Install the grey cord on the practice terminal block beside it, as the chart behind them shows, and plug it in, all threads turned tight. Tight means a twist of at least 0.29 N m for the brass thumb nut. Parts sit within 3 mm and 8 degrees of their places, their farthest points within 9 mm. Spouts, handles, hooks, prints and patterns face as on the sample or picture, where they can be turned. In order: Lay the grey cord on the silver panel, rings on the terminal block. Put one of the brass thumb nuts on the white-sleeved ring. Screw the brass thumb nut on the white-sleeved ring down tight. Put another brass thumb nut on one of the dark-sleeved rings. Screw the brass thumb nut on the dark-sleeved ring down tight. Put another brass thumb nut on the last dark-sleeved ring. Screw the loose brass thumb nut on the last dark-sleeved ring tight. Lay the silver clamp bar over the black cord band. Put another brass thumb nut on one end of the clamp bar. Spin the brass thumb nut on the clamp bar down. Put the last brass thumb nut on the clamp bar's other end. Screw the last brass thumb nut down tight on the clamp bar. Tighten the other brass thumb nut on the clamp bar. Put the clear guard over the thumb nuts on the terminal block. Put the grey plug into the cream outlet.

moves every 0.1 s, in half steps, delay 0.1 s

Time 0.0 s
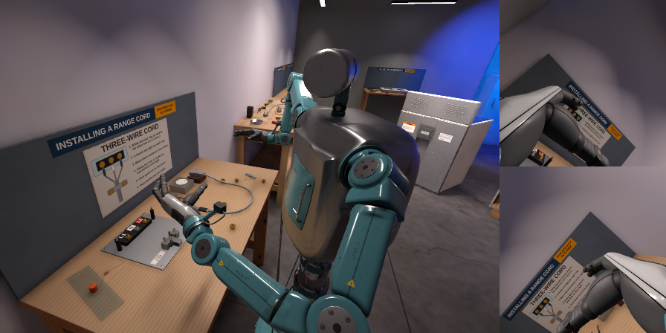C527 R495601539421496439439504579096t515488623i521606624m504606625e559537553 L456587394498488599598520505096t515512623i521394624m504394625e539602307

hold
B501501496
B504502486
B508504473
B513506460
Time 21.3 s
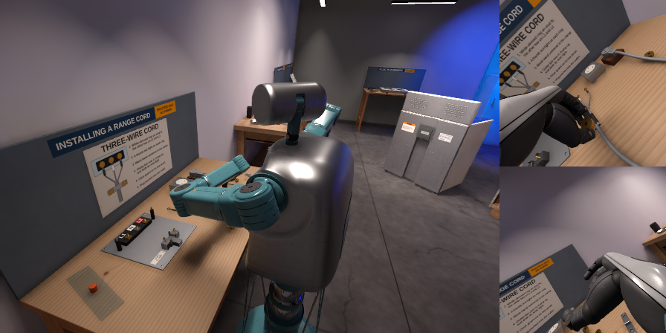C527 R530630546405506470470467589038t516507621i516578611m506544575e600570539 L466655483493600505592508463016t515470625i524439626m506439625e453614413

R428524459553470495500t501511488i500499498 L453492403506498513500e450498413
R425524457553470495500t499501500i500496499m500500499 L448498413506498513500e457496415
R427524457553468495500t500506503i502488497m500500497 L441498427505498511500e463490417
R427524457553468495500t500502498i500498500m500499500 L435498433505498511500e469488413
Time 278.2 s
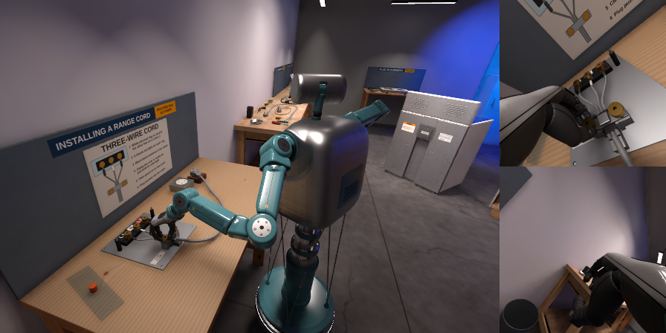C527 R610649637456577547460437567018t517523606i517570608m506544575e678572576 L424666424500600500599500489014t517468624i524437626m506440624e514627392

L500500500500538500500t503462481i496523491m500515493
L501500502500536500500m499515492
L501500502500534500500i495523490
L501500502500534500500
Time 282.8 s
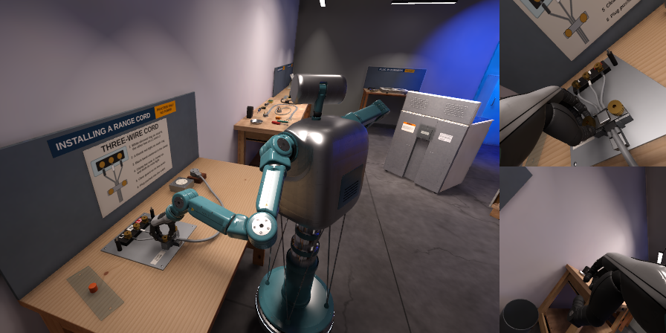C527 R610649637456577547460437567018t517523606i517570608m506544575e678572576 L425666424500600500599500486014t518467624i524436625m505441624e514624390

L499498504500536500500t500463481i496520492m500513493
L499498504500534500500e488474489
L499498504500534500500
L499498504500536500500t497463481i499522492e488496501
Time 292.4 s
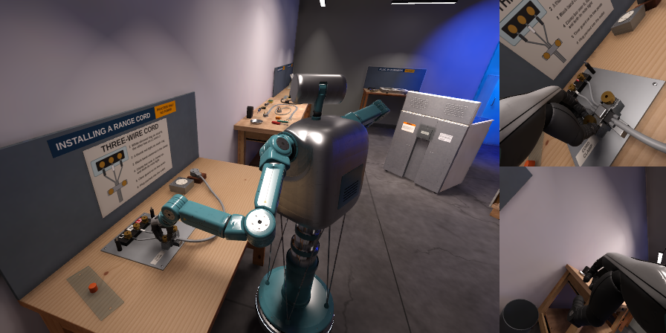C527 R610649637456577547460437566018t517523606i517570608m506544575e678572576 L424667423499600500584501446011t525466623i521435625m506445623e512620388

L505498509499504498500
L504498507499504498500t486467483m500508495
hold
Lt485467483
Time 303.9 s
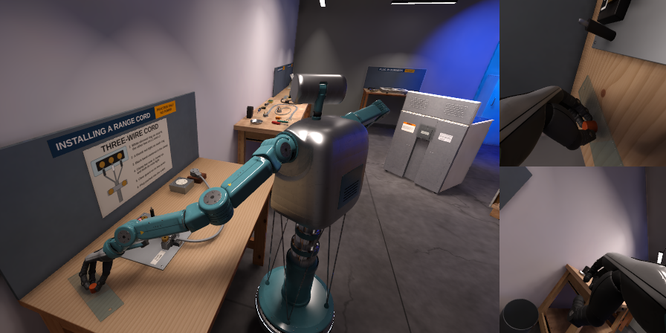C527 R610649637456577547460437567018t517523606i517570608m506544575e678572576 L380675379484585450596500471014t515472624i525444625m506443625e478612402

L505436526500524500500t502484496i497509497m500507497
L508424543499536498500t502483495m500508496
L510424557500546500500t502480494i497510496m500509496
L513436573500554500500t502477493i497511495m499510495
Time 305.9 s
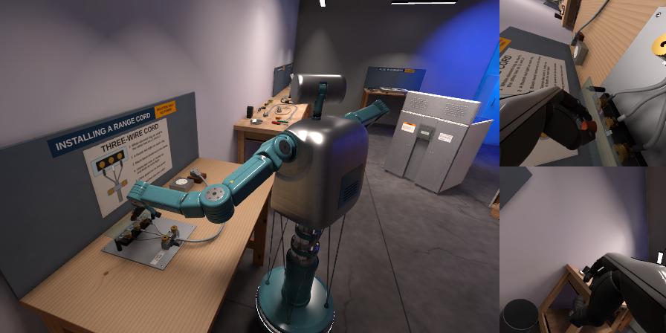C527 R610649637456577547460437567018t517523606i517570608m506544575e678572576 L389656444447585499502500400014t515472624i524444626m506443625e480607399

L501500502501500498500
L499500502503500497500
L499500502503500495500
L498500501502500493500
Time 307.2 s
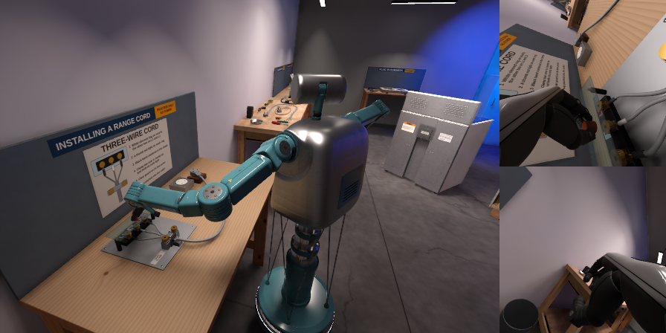C527 R610649637456577547460437567018t517523606i517570608m506544575e678572576 L389657445452588501505504400013t515472624i524444626m506443625e478607400

L500512500500498500500
L500514500
L500514500
L500512500
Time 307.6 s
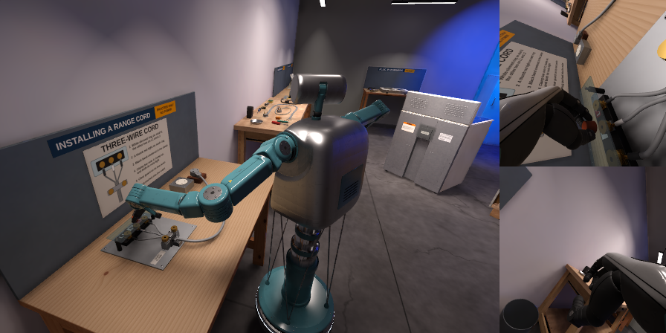C527 R610649637456577547460437567018t517523606i517570608m506544575e678572576 L389660445452588500507504400013t515472624i524444626m506443625e478607400

L500510500
hold
hold
hold
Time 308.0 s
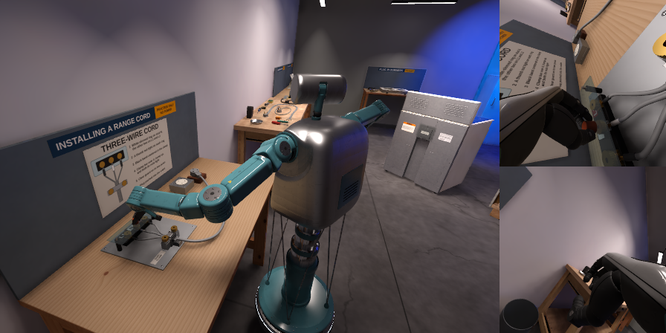C527 R610649637456577547460437567018t517523606i517570608m506544575e678572576 L389662445452588500507504400013t515472624i524444626m506443625e478608401

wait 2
L501502502
hold
L500502500
hold
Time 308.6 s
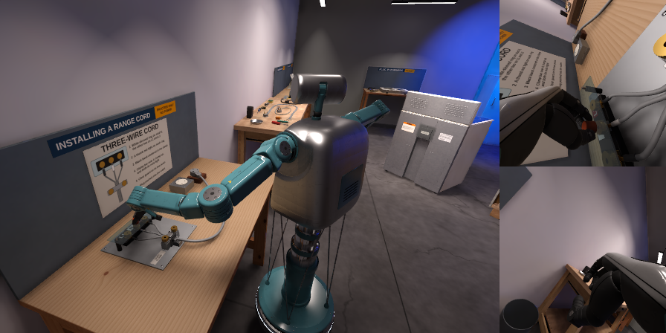C527 R610649637456577547460437567018t517523606i517570608m506544575e678572576 L389662445452588500506504400013t515472624i524444626m506443625e478608401

hold
L500502500500498500500t502488497i498507498m500505498
Lt500501500i500501500m500501500
L500502500500498500500i500499500m500499500
L499504498499496498500t500501500i500498500m500498500
Lt500501500i500497500m500498500
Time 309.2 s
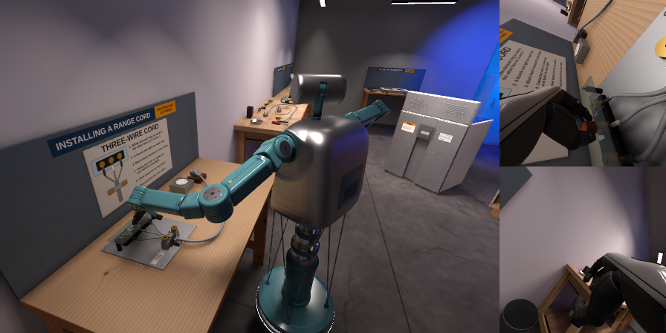C527 R610649637456577547460437567018t517523606i517570608m506544575e678572576 L389662445452588500508504400016t514474624i524443626m506442626e478608401

L499502498500498500500t500502500i500497500m500497500
L499498498500502500500t501507500i501486500m500489500
L500494500500506500500t501511500i501482499m500485500
L498486501t501513500i499476498m500484500
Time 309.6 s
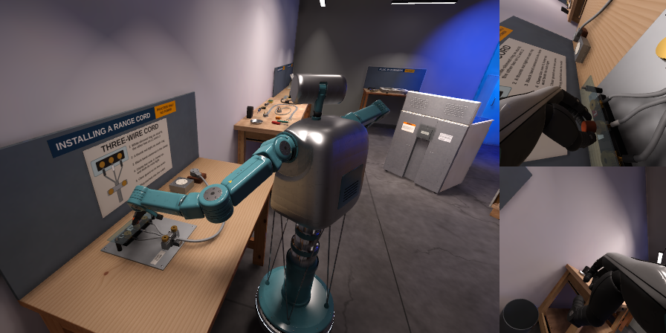C527 R610649637456577547460437567018t517523606i517570608m506544575e678572576 L390662445453588499509504400024t514476624i524439626m506437626e478608400

L498480501t500507500i499488500
L501476504t500502500i499496501
L503476510500502500500t500499500i500502501
L507476525501506502500e499486496
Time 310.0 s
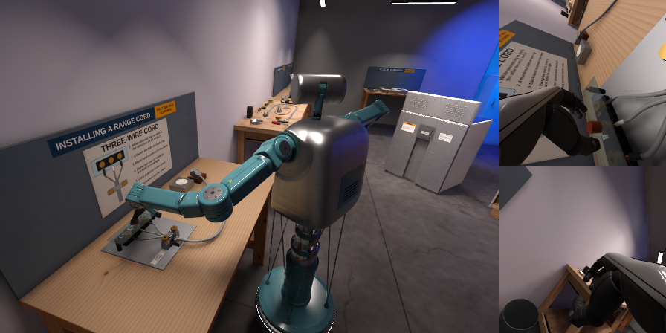C527 R610649637456577547460437567018t517523606i517570608m506544575e678572576 L389658445452588500507504400052t515487624i524419625m506421626e478607400

L513476546501510502500t500502500i500499500m500498500
L521484571501516504500t500507500i500493500m500492500
L527492592502522506500t500510500i500490500m500489500
L531496606502524506500
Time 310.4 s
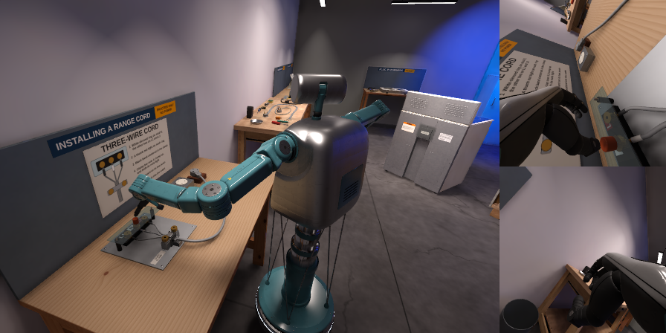C527 R610649637456577547460437567018t517523606i517570608m506544575e678572576 L392653455451587504499504400055t515488624i524418626m506418626e477605400

L531498608502524506500e465464523
L527498594501522504500e464456525
L522500575501518504500i500499500e471462523
L519500565501516504500e479492523
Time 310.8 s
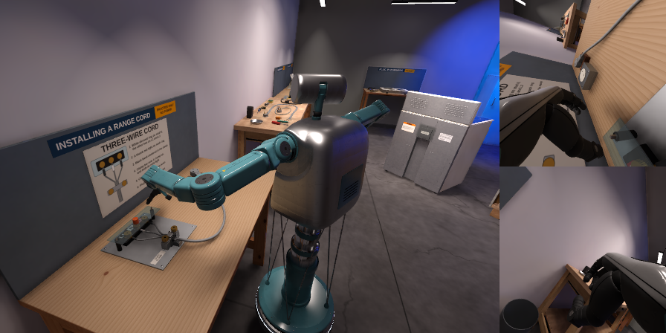C527 R610649637456577547460437567018t517523606i517570608m506544575e678572576 L398653476449585512482504402071t515496624i524410626m506410626e471598404

L520500569501516504500e485534527
L524500583503520503500e488566537
L527500594503522503500e487572548
L528498604501524504500
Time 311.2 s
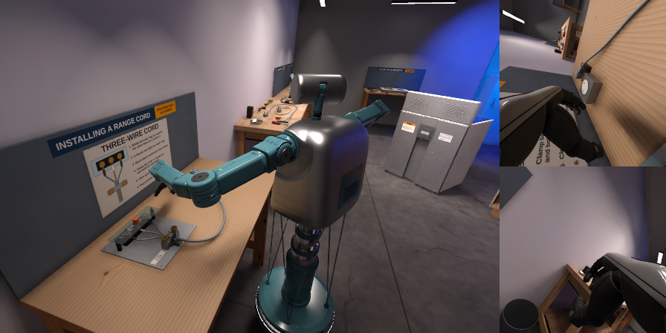C527 R610649637456577547460437567018t517523606i517570608m506544575e678572576 L403653492449584519470504405072t515496624i524410626m506410626e468603410

L530496610500524506500
L530496612502524506500
L530498612502526506500
L530498612502526506500
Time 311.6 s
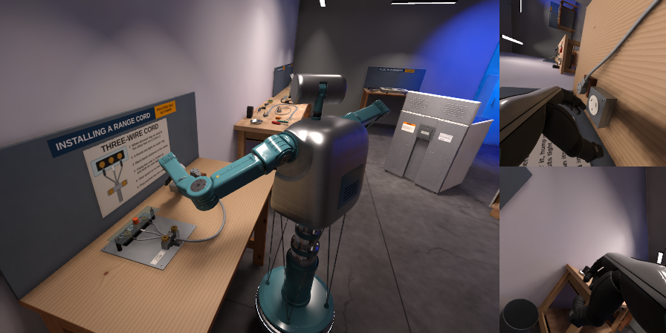C527 R610649637456577547460437567018t517523606i517570608m506544575e678572576 L410653515450582529454503411072t515496624i524410626m506410626e464615425

L530498612502526506500
L532498609502524506500
L531500608502524506500
L530504602502522506500
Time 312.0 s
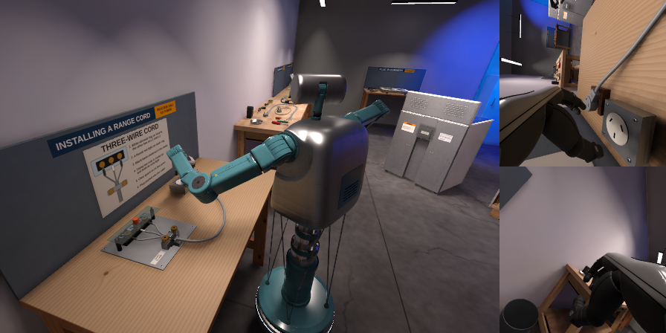C527 R610649637456577547460437567018t517523606i517570608m506544575e678572576 L416652539453580538438501422072t515496624i524410626m506410626e461622445

L527510594501520504500
L523520579501516504500
L518526561501510504500
L510528543501506502500
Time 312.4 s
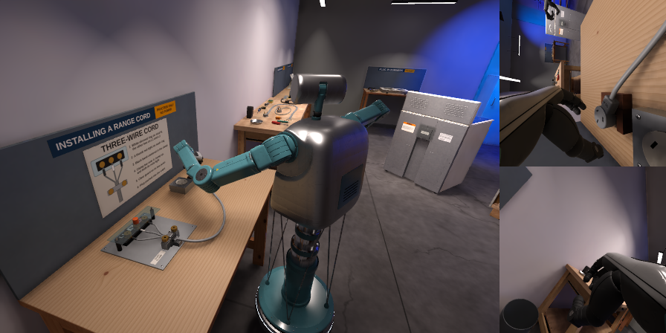C527 R610649637456577547460437567018t517523606i517570608m506544575e678572576 L423655559457578546427500432072t515496624i524410626m506410626e462623463

L506524527
L504514513
hold
hold
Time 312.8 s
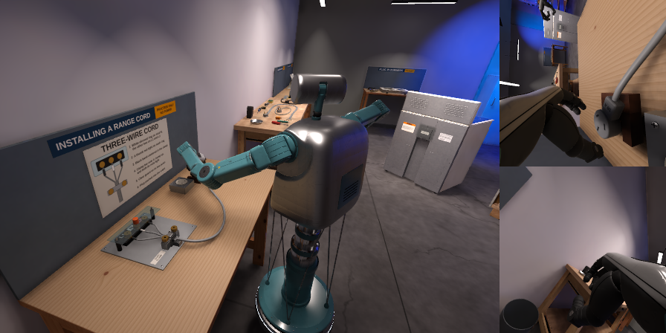C527 R610649637456577547460437567018t517523606i517570608m506544575e678572576 L424659566457577547425499434072t515496624i524410626m506410626e464623470

hold
hold
L498508501
L498516501
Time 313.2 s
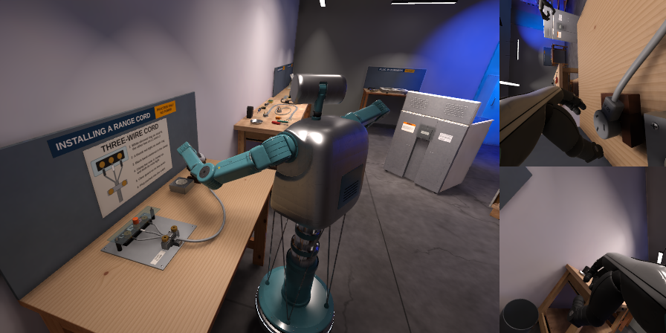C527 R610649637456577547460437567018t517523606i517570608m506544575e678572576 L424659565457577547425499434072t515496624i524410626m506410626e464624470

L498524501
L498528501
L498530501
L498528501
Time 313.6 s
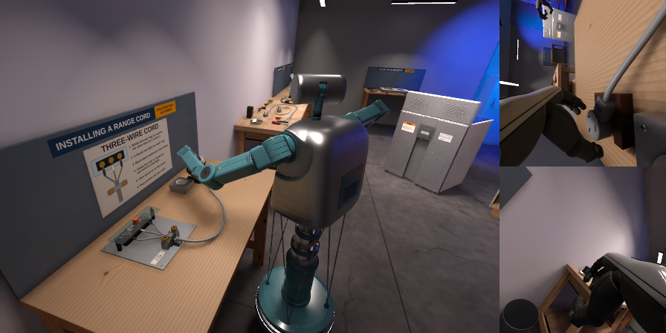C527 R610649637456577547460437567018t517523606i517570608m506544575e678572576 L424665565458577547425499434072t515496624i524410626m506410626e465625471

L500522500
L500518500
hold
hold
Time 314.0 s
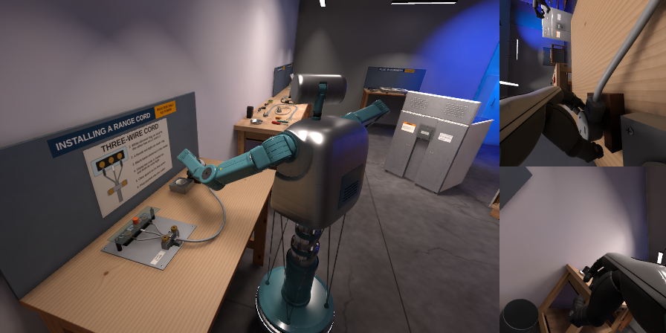C527 R610649637456577547460437567018t517523606i517570608m506544575e678572576 L424669565457577547425499434072t515496624i524410626m506410626e466626472

hold
Lt500495500i500504500m500505500
hold
Lt500495500i500504500m500505500
Lt500495500i500504500m500505500
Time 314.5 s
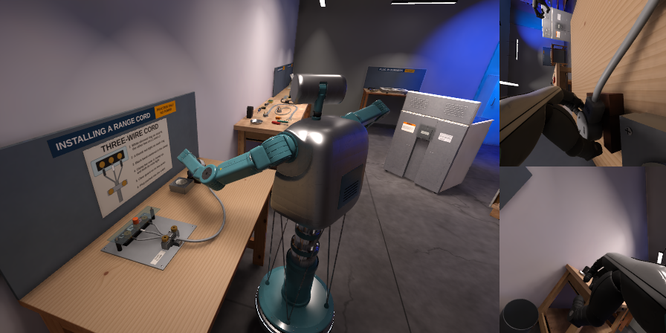C527 R610649637456577547460437567018t517523606i517570608m506544575e678572576 L424669566457577547425499434064t515493624i524413626m506414626e466626472

Li500504500m500505500
Lt500496500i500505500m500505500
Lt500496500i499500500m500505500
Lt500496500i500499500m500505500
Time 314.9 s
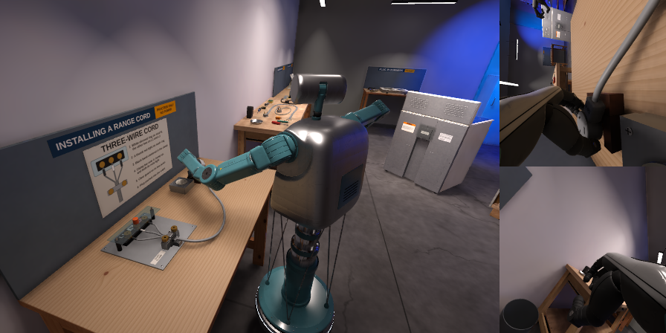C527 R610649637456577547460437567018t517523606i517570608m506544575e678572576 L424669566457577547425499434055t515488624i524416626m506419626e466626472

Lt500496500i500499500m500506500
Lt500501500m500506500
Lt501493500i500504500m500504499
Lt502476495i499512499m500510496
Lt503461489i499519498m500516494
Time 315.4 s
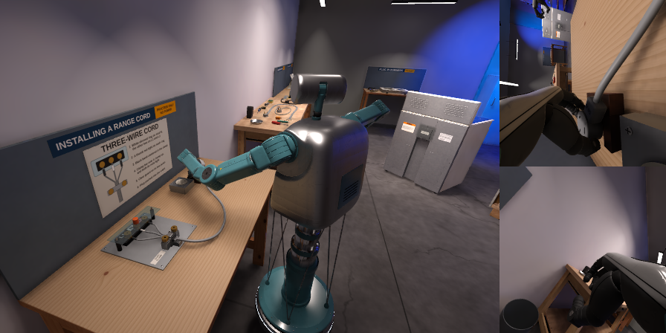C527 R610649637456577547460437567018t517523606i517570608m506544575e678572576 L424669566457577547425499434052t515487625i524416626m506424626e466626472

Lt503460487i499517497m500520492
Lt503459486i499520496m499524492
hold
Lm499524492
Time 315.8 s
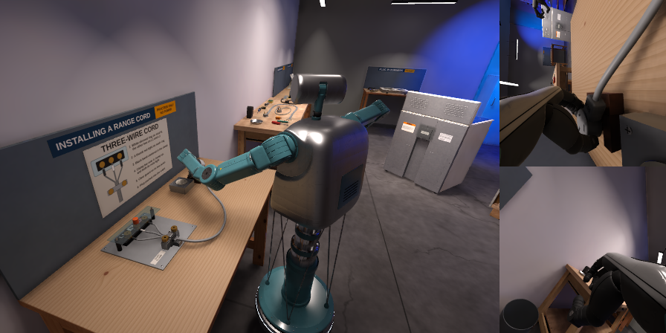C527 R610649637456577547460437567018t517523606i517570608m506544575e678572576 L424669565457577547425499434045t515482624i524421625m506424625e466626472

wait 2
L500490500
L500478500
L499466496500500500500
L497460490
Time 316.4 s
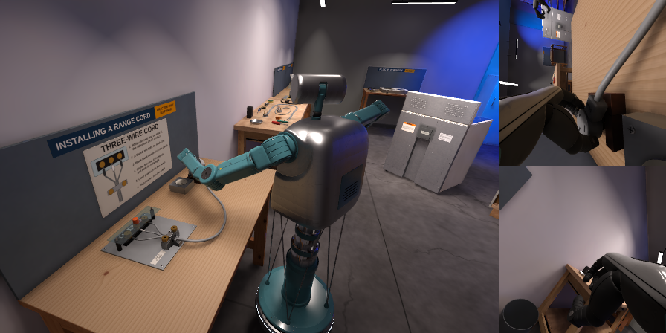C527 R610649637456577547460437567018t517523606i517570608m506544575e678572576 L424667565457577547425499434045t515482624i524421625m506424625e466626472

L490460480
L487464468499498498500
L483472457499492498500
L482480451498486499500e488492451
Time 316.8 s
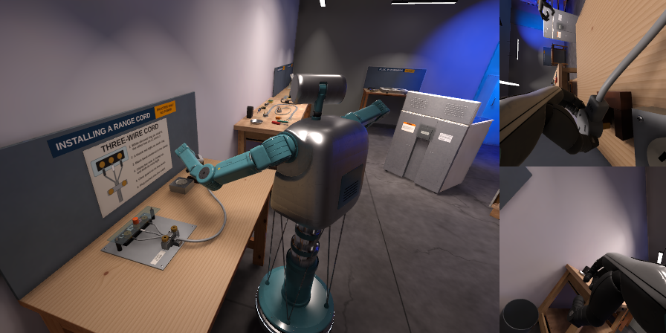C527 R610649637456577547460437567018t517523606i517570608m506544575e678572576 L422659561457578546426499433045t515482624i524421625m506424625e463624467

L482488453497478497500e491494448
L484496459497472497500
L484502461497468497500
L485500463498466494500
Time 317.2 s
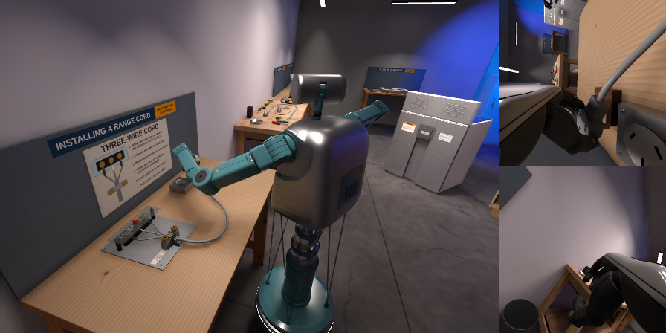C527 R610649637456577547460437567018t517523606i517570608m506544575e678572576 L418657551452579538436499423045t515482624i524421625m506424625e462623457

L485500463498466494500
L485500463496466495500
L486500465497466497500
L486500467499468496500
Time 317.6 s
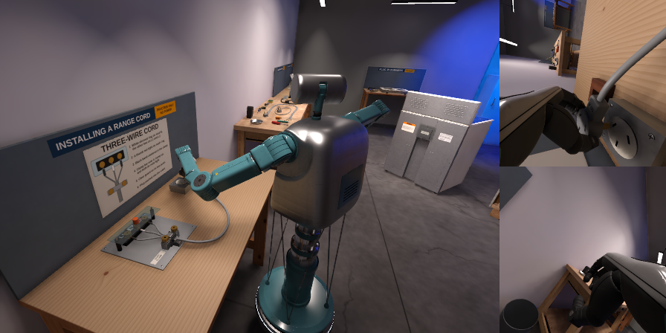C527 R610649637456577547460437567018t517523606i517570608m506544575e678572576 L414657543447581524457499410045t515482624i524421625m506424625e462623449

L489500470499472496500
L491498478499478496500
L494500487497488497500
hold
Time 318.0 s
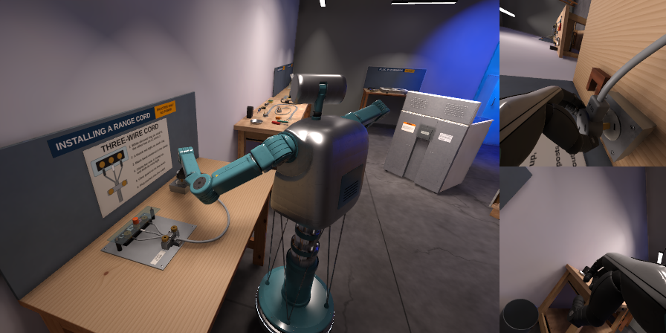C527 R610649637456577547460437567018t517523606i517570608m506544575e678572576 L412657536445582513476499403045t515482624i524421625m506424625e462623444

L500498500500498500500
hold
hold
L501502502499500498500
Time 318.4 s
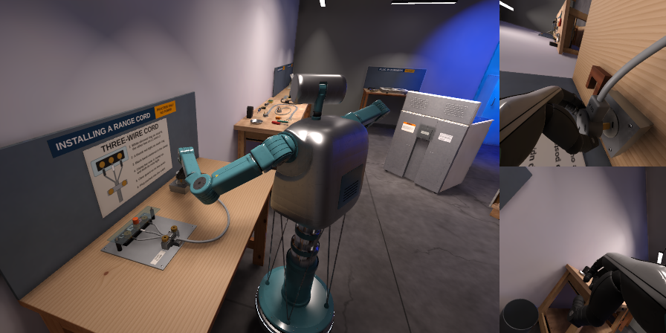C527 R610649637456577547460437567018t517523606i517570608m506544575e678572576 L411657536445583511479499402045t515482624i524421625m506424625e462623444

L501504502499502496500
L501506502498502494500
L499506502498500494500
L501508502
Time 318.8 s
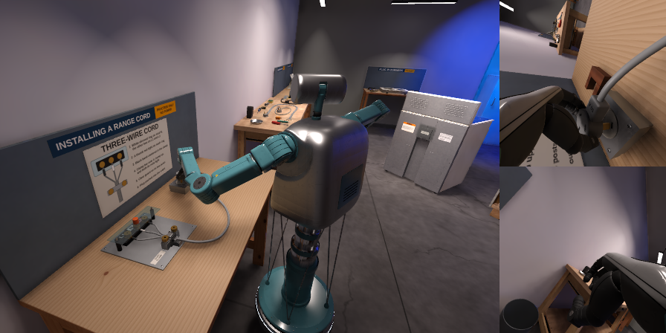C527 R610649637456577547460437567018t517523606i517570608m506544575e678572576 L411658536446584511478498403045t515482624i524421625m506424625e462623445

L500508500499500498500
L499508498
hold
L502502499
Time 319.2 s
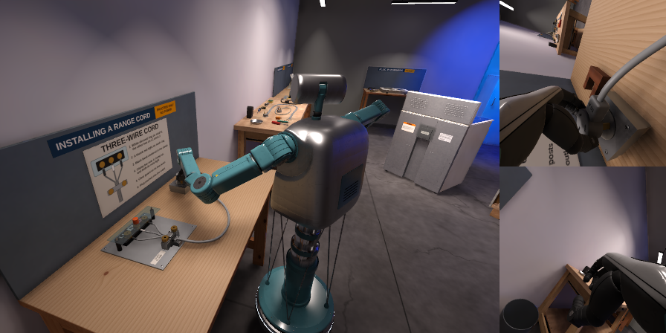C527 R610649637456577547460437567018t517523606i517570608m506544575e678572576 L411660536448584511478498403045t515482624i524421625m506424625e462624446

hold
hold
Lt505459485i497519497
hold
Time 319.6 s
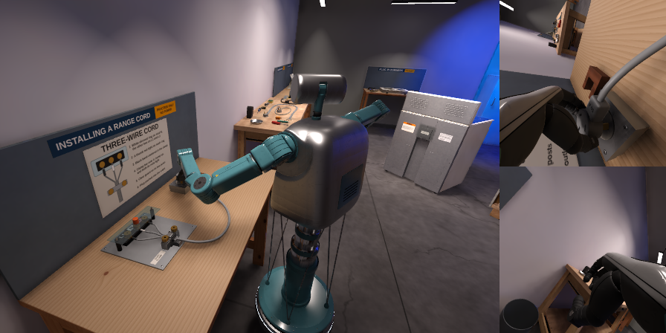C527 R610649637456577547460437567018t517523606i517570608m506544575e678572576 L411661536447584511478498403045t515482624i524421625m506424625e462624446

L500502500
L500504500
L500508500
L501512502
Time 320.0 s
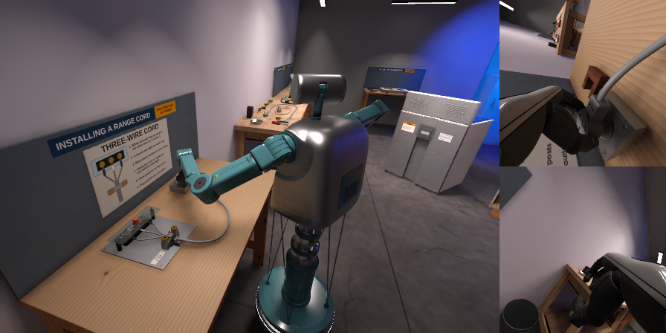C527 R610649637456577547460437567018t517523606i517570608m506544575e678572576 L411661536447584511478498403045t515482624i523421626m506424625e463624446

L502514501
L502514499
L500514500
L500516500
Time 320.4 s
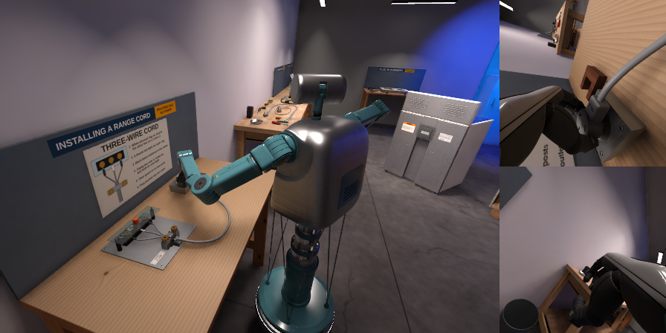C527 R610649637456577547460437567018t517523606i517570608m506544575e678572576 L411663536447584511477498403045t514482624i523421626m506424625e463625446

L500518500
L502520499
L502520499
L502520499
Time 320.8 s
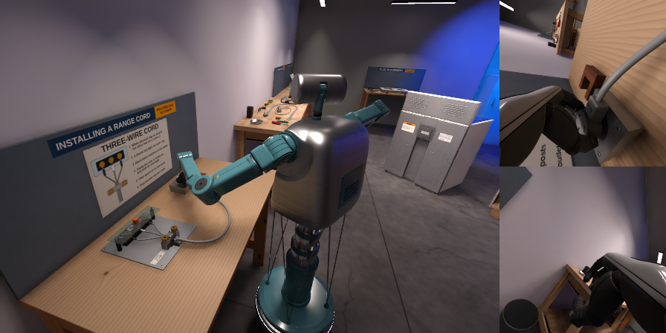C527 R610649637456577547460437567018t517523606i517570608m506544575e678572576 L411665536447584511478499403045t514482624i523421626m505424625e463626446

hold
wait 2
L500510500
L500508500
L501504502
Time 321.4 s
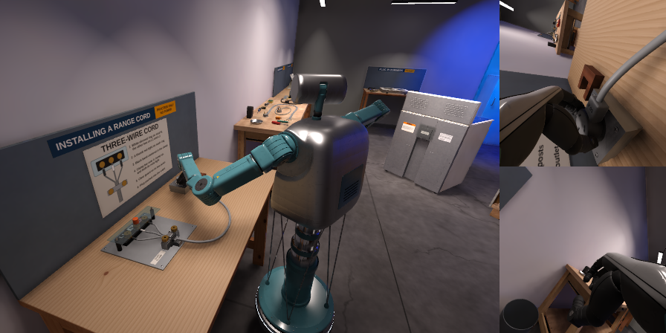C527 R610649637456577547460437567018t517523606i517570608m506544575e678572576 L411666536447584511478499403045t514483624i523421626m505425625e464626446

L500500500
L500498500
L500496500
hold
